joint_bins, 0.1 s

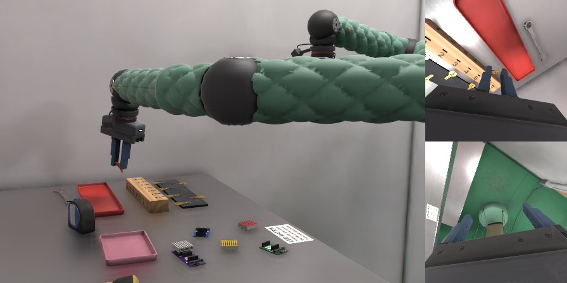R joints 101 53 -84 125 -77 98 -107, 612 -193 261, 0 0 -100, 0 -100 0, 110. L joints 89 27 -90 63 85 -77 124, 1048 181 103, 20 -5 -98, 98 -3 20, 20. Torso joints 630. Camera 236 1198 362, 46 -88 -16, -89 -46 0

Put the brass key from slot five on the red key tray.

128 128 128 128 128 128 128 255 127 131 129 127 135 134 133 40 127
